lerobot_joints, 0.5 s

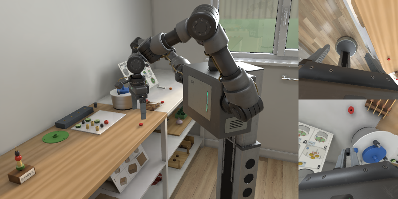R joints 26 108 -41 52 -79 27 59, 209 -858 169, 20 -5 -98, 23 97 0, 14. L joints 154 -1 -138 105 -26 51 -162, 454 56 300, 0 0 -100, 0 -100 0, 110. Torso joints 727. Base. Camera 756 1080 743, -30 -89 -34, -94 34 -4
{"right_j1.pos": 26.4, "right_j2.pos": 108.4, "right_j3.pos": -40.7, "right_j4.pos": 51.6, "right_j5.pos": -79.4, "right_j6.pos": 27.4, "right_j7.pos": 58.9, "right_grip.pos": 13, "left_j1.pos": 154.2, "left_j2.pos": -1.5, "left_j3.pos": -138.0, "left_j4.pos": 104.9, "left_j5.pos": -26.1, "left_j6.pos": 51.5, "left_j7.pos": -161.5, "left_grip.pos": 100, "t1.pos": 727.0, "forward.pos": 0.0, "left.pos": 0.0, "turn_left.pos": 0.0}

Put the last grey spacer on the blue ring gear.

{"right_j1.pos": 10.2, "right_j2.pos": 114.6, "right_j3.pos": -31.8, "right_j4.pos": 58.4, "right_j5.pos": -71.8, "right_j6.pos": 31.3, "right_j7.pos": 94.3, "right_grip.pos": 0, "left_j1.pos": 154.2, "left_j2.pos": -1.5, "left_j3.pos": -138.0, "left_j4.pos": 104.8, "left_j5.pos": -26.1, "left_j6.pos": 51.6, "left_j7.pos": -161.6, "left_grip.pos": 100, "t1.pos": 726.3, "forward.pos": 0.0, "left.pos": 0.0, "turn_left.pos": 0.0}
